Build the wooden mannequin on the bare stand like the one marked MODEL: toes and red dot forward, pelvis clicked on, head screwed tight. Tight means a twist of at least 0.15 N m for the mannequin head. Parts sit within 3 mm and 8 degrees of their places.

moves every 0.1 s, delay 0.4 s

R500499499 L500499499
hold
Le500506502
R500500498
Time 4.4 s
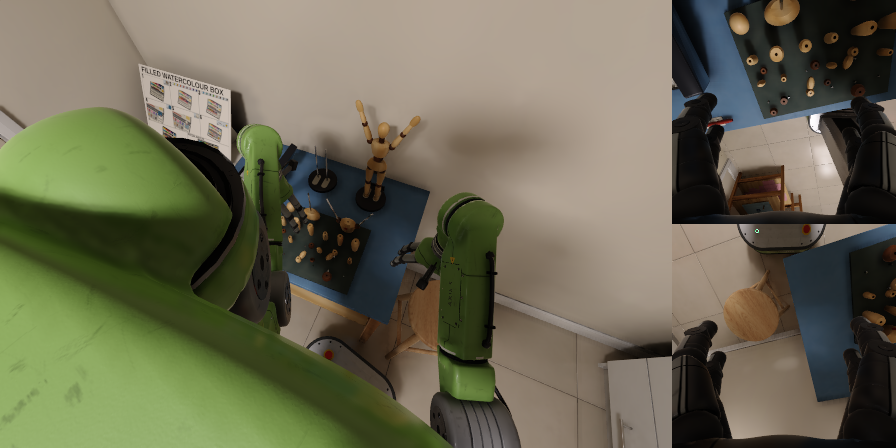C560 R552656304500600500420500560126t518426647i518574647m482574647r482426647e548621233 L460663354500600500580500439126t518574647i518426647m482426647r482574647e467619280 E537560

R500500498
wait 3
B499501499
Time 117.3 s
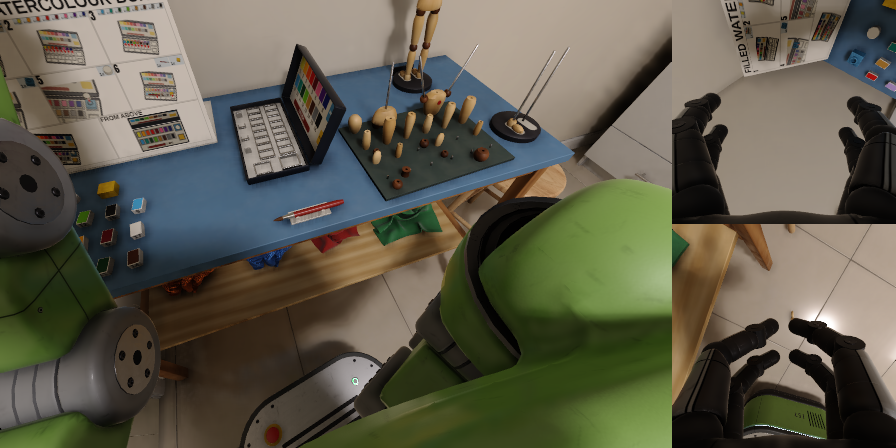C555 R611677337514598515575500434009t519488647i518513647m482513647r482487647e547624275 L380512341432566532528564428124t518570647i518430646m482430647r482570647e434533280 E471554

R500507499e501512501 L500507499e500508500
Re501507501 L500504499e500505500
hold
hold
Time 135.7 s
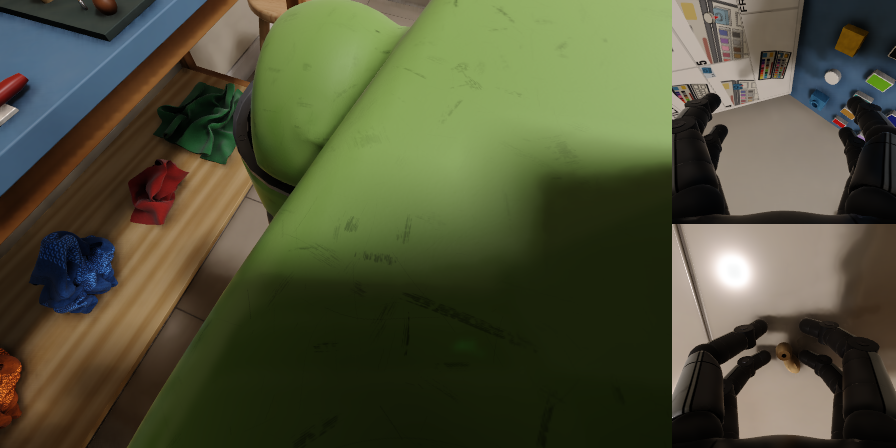C566 R506727375500600499406500534030t518477647i518523646m482523646r482477647e501637304 L338507221430566471572564472124t518570647i518430646m482430647r482570647e419530219 E423566

R500501500
R500501500
R500501500
R500501499
R500501499
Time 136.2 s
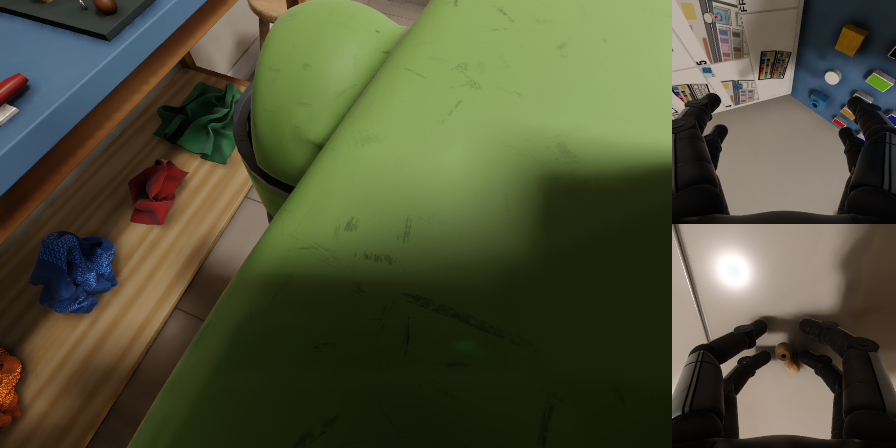C566 R506727376500600500406500534030t518477647i518523646m482523646r482477647e501637304 L338507221430566471572564472124t518570647i518430646m482430647r482570647e419530219 E423566

R500501500
R500501500
R500501500
R500502500
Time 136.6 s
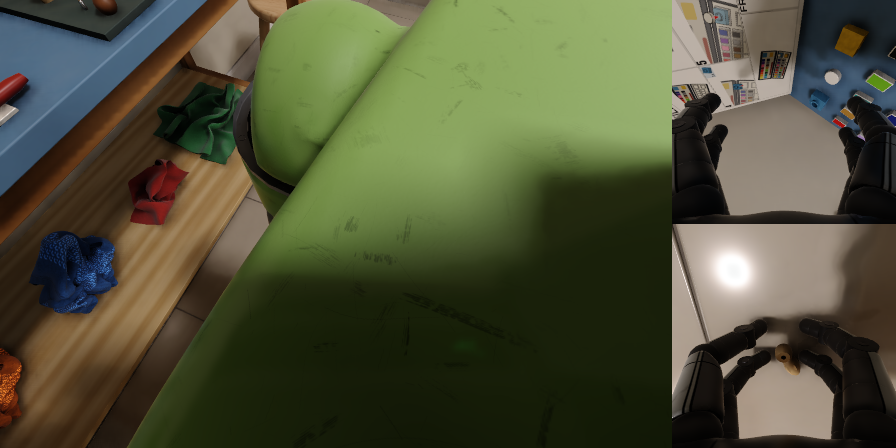C566 R506728375500600500406500534030t518477647i518523646m482523646r482477647e501637305 L338507221430566471572564472124t518570647i518430646m482430647r482570647e419530219 E423566

R500499500r500499500
hold
hold
hold
hold
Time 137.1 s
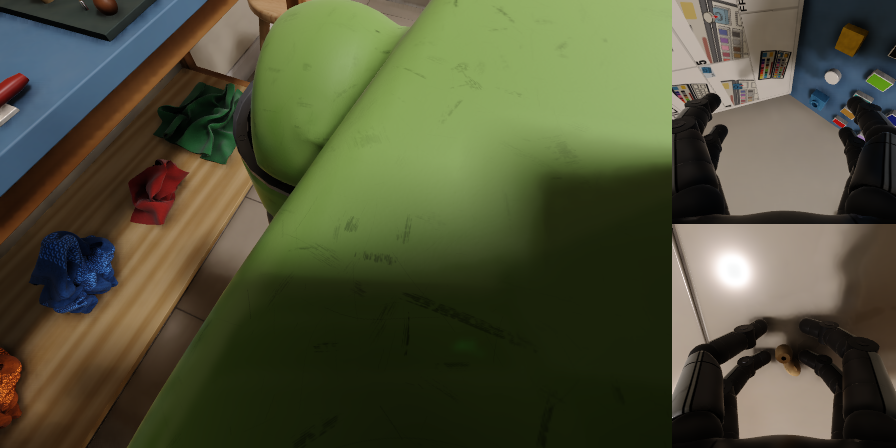C566 R506729376500600500406500534030t518477647i518523646m482523646r482478646e501637305 L338507221430566471572564472124t518570647i518430646m482430647r482570647e419530219 E423566

hold
R500501500500498500500t500501499r500501500
R501502501i500499500m500499500
Rt500502500
R501502500501499500500t500505499i500494499m500494499r500506499
Rt500506499i500491498m500492498r500509498
R500501500500500500500t500506498i500490497m500491497r500510497
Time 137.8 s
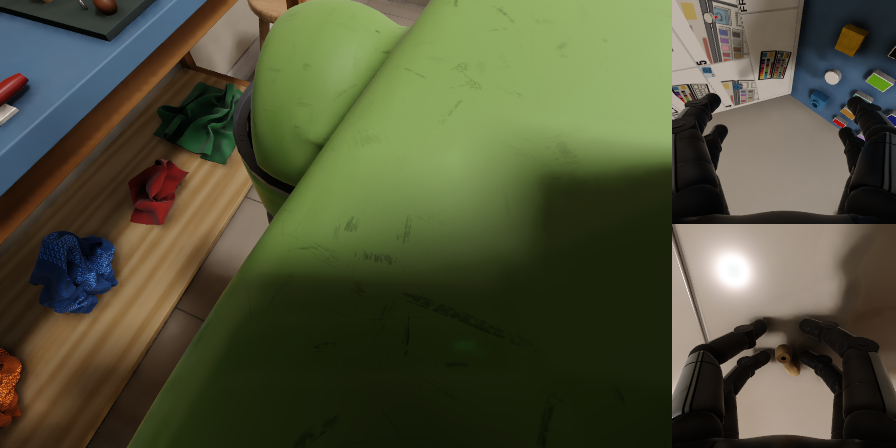C566 R506728376500600499406500533030t518477647i518523646m482523646r482477646e501637305 L338507221430566471572564472124t518570647i518430646m482430647r482570647e419530219 E423566

Rt500505499i500489498m500493498r500508498
Rt500505499i500493498m500494499r500506499
R500497500
R500492500t500503500i500497500m500494499r500506499
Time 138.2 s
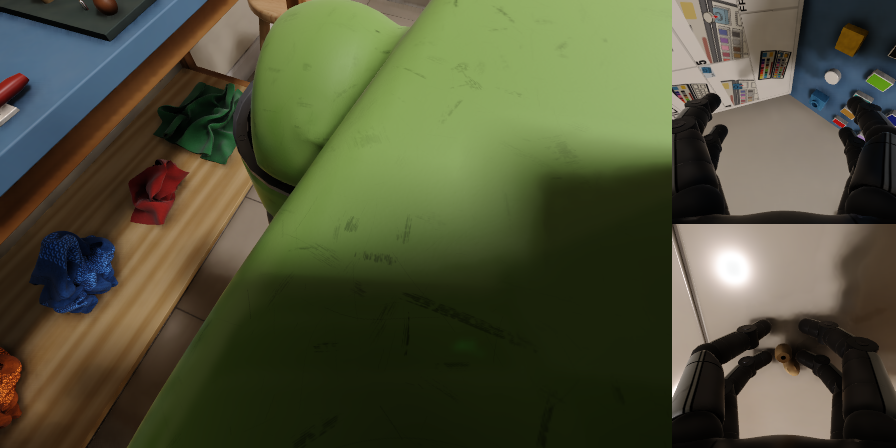C566 R506729376500600500405500531024t518482646i518521646m482519645r482481646e501638305 L338507221430566471572564472124t518570647i518430646m482430647r482570647e419530219 E423566

R500485500t500502500i500498500
R500479500
R500477500
R500480500
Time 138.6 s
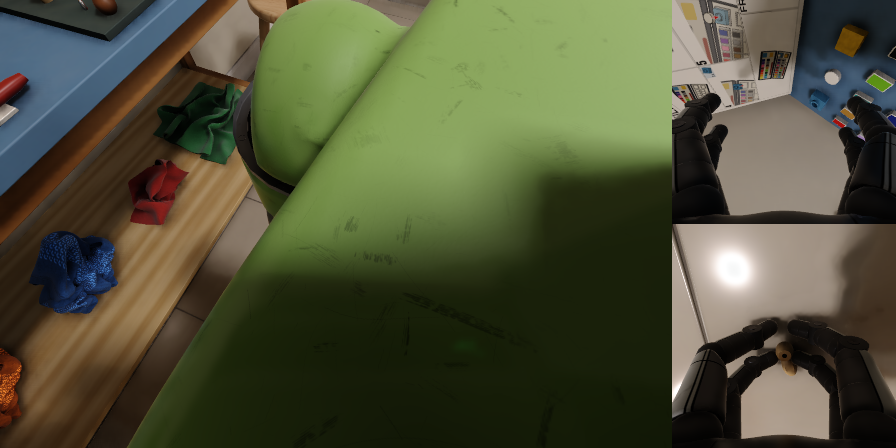C566 R507729376500600500405500532008t518487644i518511643m482515645r482486645e501637305 L338507221430566471572564472124t518570647i518430646m482430647r482570647e419530219 E423566

R500486500
hold
hold
R500499500
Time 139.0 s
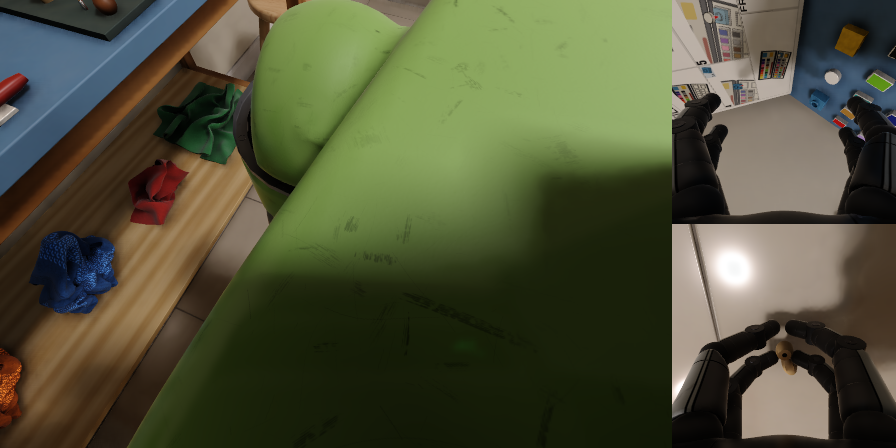C566 R507721376500600500405500532004t518489644i518509644m482515645r482486645e500637302 L338507221430566471572564472124t518570647i518430646m482430647r482570647e419530219 E423566

hold
hold
hold
hold
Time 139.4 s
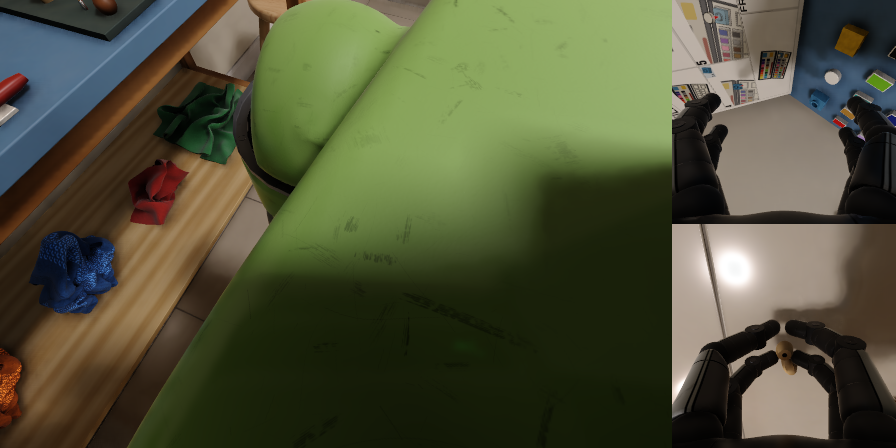C566 R507718376500600500405500532004t518489644i518509643m482515645r482486645e500637302 L338507221430566471572564472124t518570647i518430646m482430647r482570647e419530219 E423566

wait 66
R500497500 L501497499
R500494500e500494500 L501494499e500495500
R500490500e500490500 L501490499e500491500
R500487500e500486501 L501487499e499488500
R500484500e500484500 L500484499e499485500
R500480500e500481500 L500481499e499481500
R500477500e500479500 L501478498e500478500
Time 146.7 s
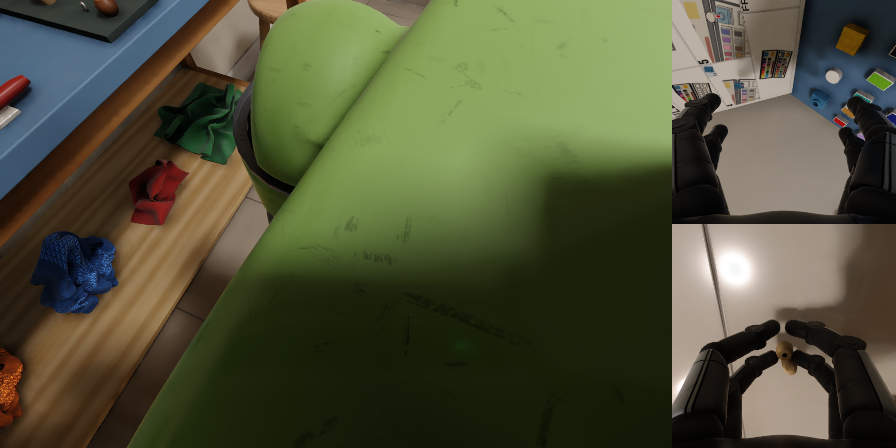C566 R507718376500600500405500532004t518489644i518509643m482515645r482486645e500637302 L338507221430566471572564472124t518570647i518430646m482430647r482570647e419530219 E423566

R500475500e500478499 L501475498e500476500
R500472500e500477499 L501471499e500472500
R500473499e500477499 L501473499e500474500
R501475500e500476500 L501476499e500476500
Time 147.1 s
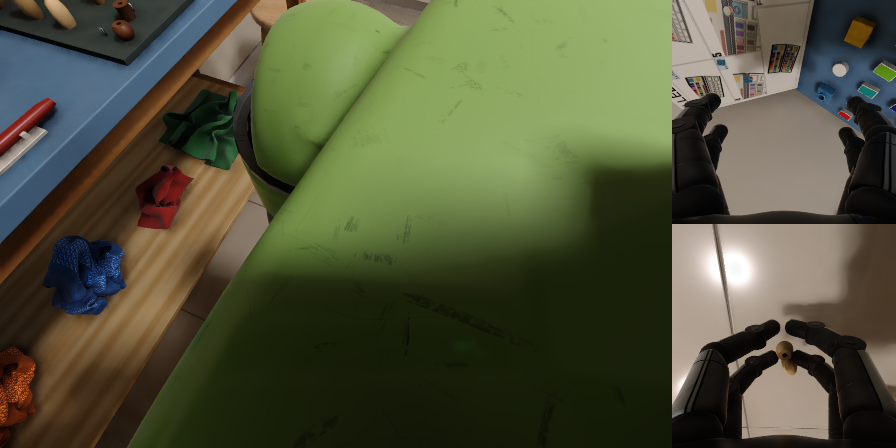C566 R507717376500600500405500532004t518489644i518509643m482515645r482486645e500637302 L337507221430566471572564472124t518570647i518430646m482430647r482570647e419531219 E423566

R501477500e500476501 L500477499e500478500
R500475500e500476500 L501475499e500476500
R500475500e500477500 L501475499e500476500
R500476500e500477500 L501476499e500477500
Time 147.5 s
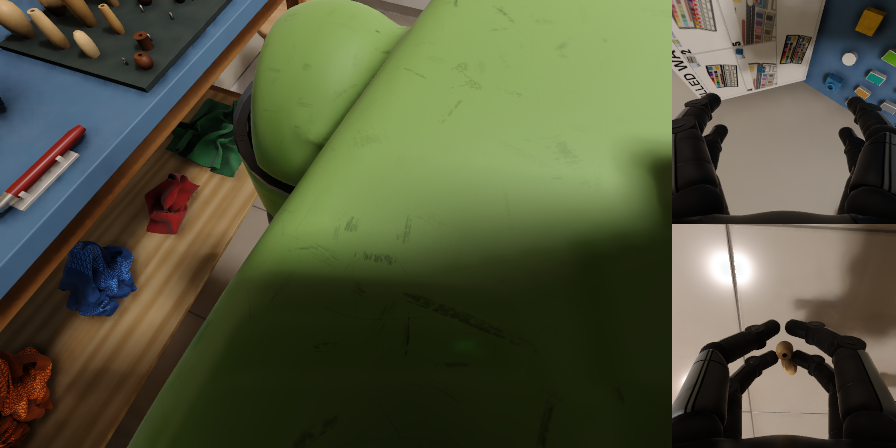C566 R506716376500600500405500532004t518489644i518509643m482515645r482486645e500638301 L338506221430566471572564472124t518570647i518430646m482430647r482570647e419529219 E423566

R500476500e500477500 L501477498e499478500
R500478499e500477500 L501478498e499479500
R500477499e500477500 L501477498e500478500
R500476500e500477500 L501476499e500476500
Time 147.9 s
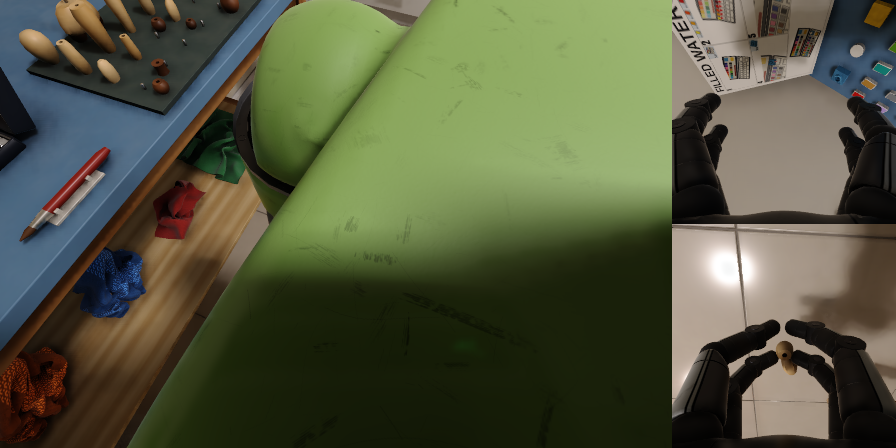C566 R507716376500600500405500532004t518489644i518509643m482515645r482486645e500638301 L338506221430566471572564472124t518570647i518430646m482430647r482570647e419529219 E423566

R500476500e500477501 L501477499e500477500
R501476500e500477501 L501477499e499477500
R501477500e500477500 L500477499e499478500
R500476500e500477500 L501476499e499477500
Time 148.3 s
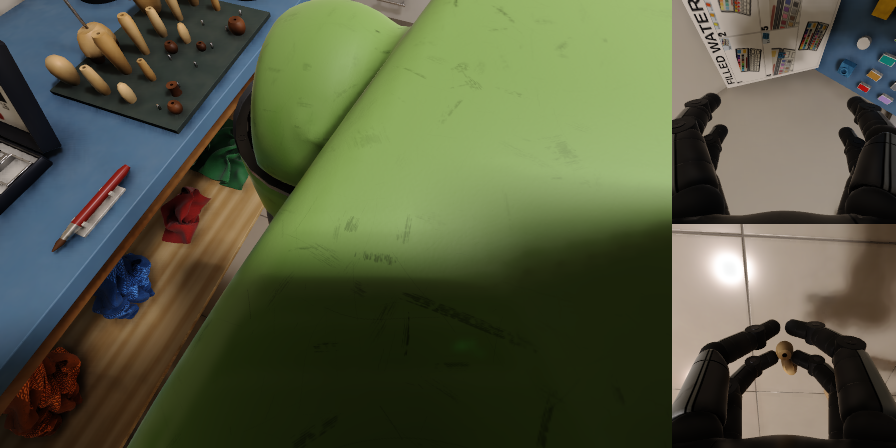C566 R507716376500600500405500532004t518489644i518509643m482515645r482486645e500638301 L338506221430566471572564472124t518570647i518430646m482430647r482570647e419530219 E423566

R500477499e500477500 L501477499e499478500
R500476500e500477500 L501476498e500477500
R500477500e500477500 L501477498e500478500
R500476500e500477500 L501476499e500477500
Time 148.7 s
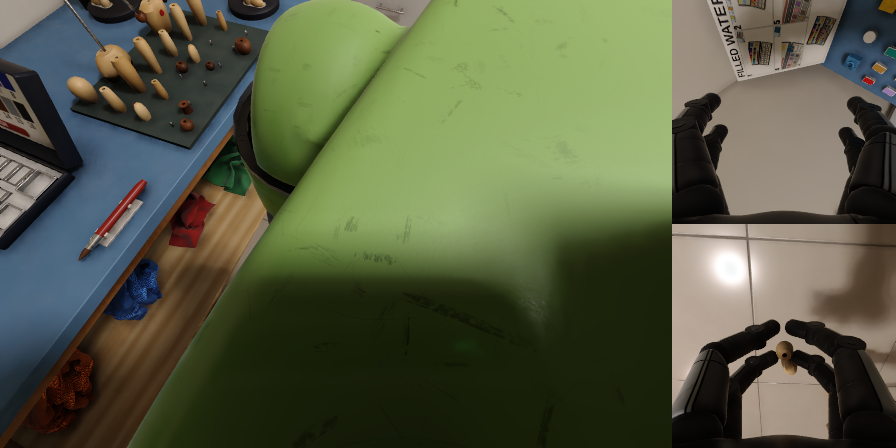C566 R507716376500600500405500532004t518489644i518509643m482515645r482486645e500638301 L337506221430566471572564472124t518570647i518430646m482430647r482570647e419529219 E423566

R500477499e500477500 L501477499e499478501
R501477499e500477500 L501477499e499478500
R501476499e500477500 L501477498e500477500
R500475500e500477500 L501476498e500476500
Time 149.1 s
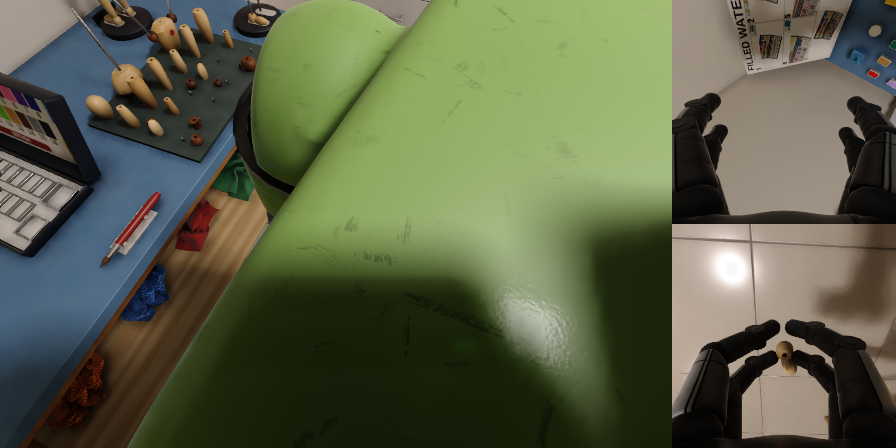C566 R507716376500600500405500532004t518489644i518509643m482515645r482486645e500638301 L338506221430566471572564472124t518570647i518430646m482430647r482570647e419529219 E423566

R500478500e500478501 L501478498e499478500
R500478500e500478501 L501478499e499478500
R500477500e500478500 L500478499e500478500
R500477500e500478500 L501477499e500478500
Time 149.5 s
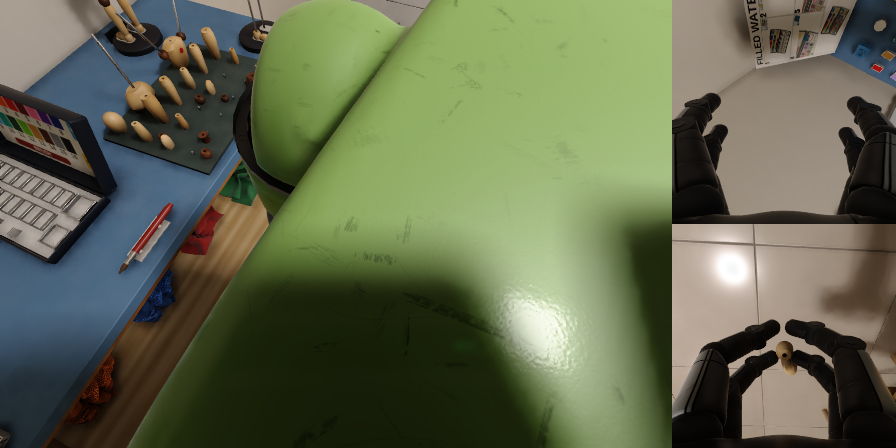C566 R507716376500600500405500532004t518489644i518509643m482515645r482486645e500638301 L338506221430566471572564472124t518570647i518430646m482430647r482570647e419529219 E423566

R501477499e500478500 L501477498e499478500
R501476499e500478500 L501477499e499478500
R500477499e500478500 L501477499e500478500
R500478500e500478501 L501478499e500479500
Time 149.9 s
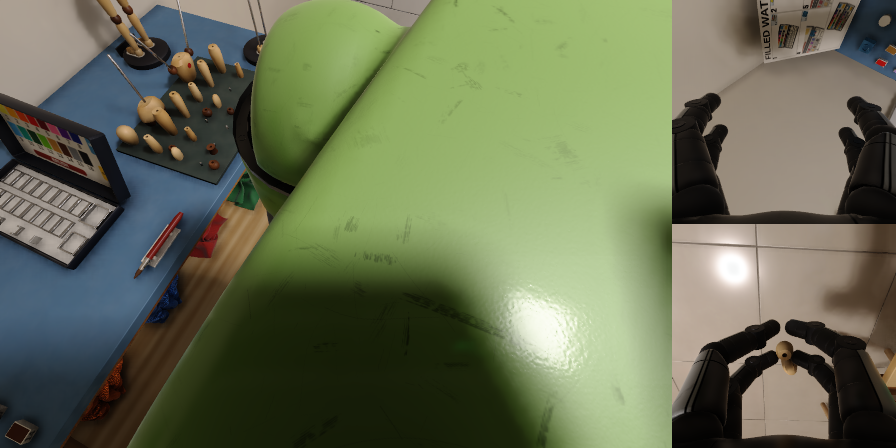C566 R507716376500600500405500532004t518489644i518509643m482515645r482486645e500637301 L338506221430566471572564472124t518570647i518430646m482430647r482570647e420529219 E423566

R500478500e500478501 L501478498e499479500
R501478500e500478500 L501478498e499479500
R500477499e500478500 L501478498e500478500
R500479499e500478500 L501479498e500480500
